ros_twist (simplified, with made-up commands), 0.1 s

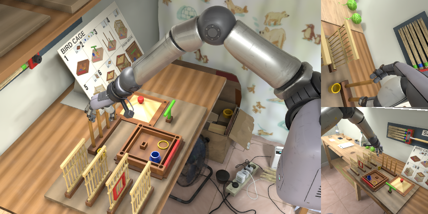R 635 -216 199, 7 -17 -98, 98 19 3, 41, tips 13 13 105, 20 66 105, 5 66 105, -9 34 55. Base. Camera 278 583 1019, 15 -73 -67, -98 -21 0

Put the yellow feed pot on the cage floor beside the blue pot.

twist: {linear: {x: 0.011, y: 0.009, z: -0.062}, angular: {x: -0.12, y: -0.02, z: 0.66}}
gripper: {position: 0.041}
thumb: {thumb_x: 0.000, thumb_y: 0.000, thumb_z: 0.000}
index: {index_x: 0.000, index_y: 0.000, index_z: 0.000}
middle: {middle_x: 0.000, middle_y: 0.000, middle_z: 0.000}
ring: {ring_x: 0.000, ring_y: 0.000, ring_z: 0.000}
cmd_vel: {linear: {x: 0.000, y: 0.000}, angular: {z: 0.00}}
